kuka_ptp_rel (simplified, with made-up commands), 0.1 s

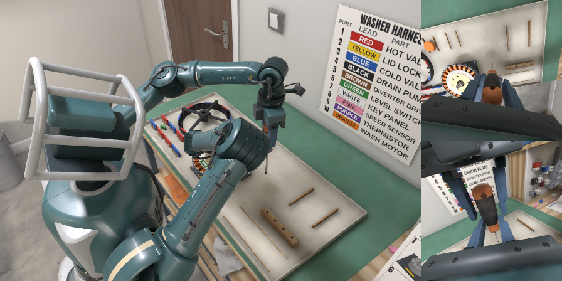R joints 131 -2 -121 112 -118 99 -46, 491 -42 221, 88 -40 -24, -41 -91 0, 28. L joints 117 -3 -97 52 -63 100 32, 501 -44 249, -1 0 -100, -41 -91 1, 48. Torso joints 334. Base. Camera 19 -561 878, 36 65 -67, 83 -55 -7

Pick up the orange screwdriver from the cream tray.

R: GRIP(0.0)
L: PTP_REL {A1 0.01, A2 -0.01, A3 0.01, A4 -0.10, A5 0.00, A6 0.05, A7 -0.04}
L: GRIP(7.7)
